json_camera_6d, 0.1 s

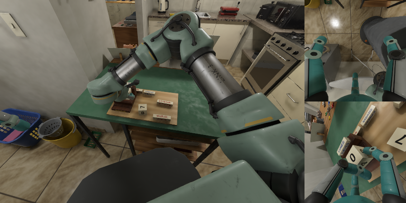R -140 -54 596, 7 -8 99, -10 99 9, 47, tips 0 28 102, 28 15 148, -30 15 148. L -325 64 194, 0 68 73, 94 -24 23, 142, tips 0 82 147, 71 -41 147, -71 -41 147. Base. Head -19 47. Camera 528, 0 -68 -73
{"right": {"position": [-0.140, -0.054, 0.596], "rotation": [0.993, 0.106, -0.058, -0.101, 0.991, 0.086], "gripper": 0.047, "thumb": [0.000, 0.028, 0.102], "index": [0.028, 0.015, 0.148], "middle": [-0.030, 0.015, 0.148]}, "left": {"position": [-0.325, 0.064, 0.194], "rotation": [-0.330, -0.688, 0.646, 0.944, -0.240, 0.226], "gripper": 0.142, "thumb": [0.000, 0.082, 0.147], "index": [0.071, -0.041, 0.147], "middle": [-0.071, -0.041, 0.147]}, "base": [0.000, 0.000, 0.000], "head": [-0.335, 0.815]}

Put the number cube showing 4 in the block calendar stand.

{"right": {"position": [-0.144, -0.054, 0.615], "rotation": [0.976, 0.215, -0.027, -0.211, 0.972, 0.107], "gripper": 0.032, "thumb": [0.000, 0.029, 0.102], "index": [0.023, 0.014, 0.146], "middle": [-0.024, 0.014, 0.147]}, "left": {"position": [-0.325, 0.064, 0.194], "rotation": [-0.330, -0.689, 0.645, 0.944, -0.240, 0.227], "gripper": 0.142, "thumb": [0.000, 0.082, 0.147], "index": [0.071, -0.041, 0.147], "middle": [-0.071, -0.041, 0.147]}, "base": [0.000, 0.000, 0.000], "head": [-0.334, 0.815]}
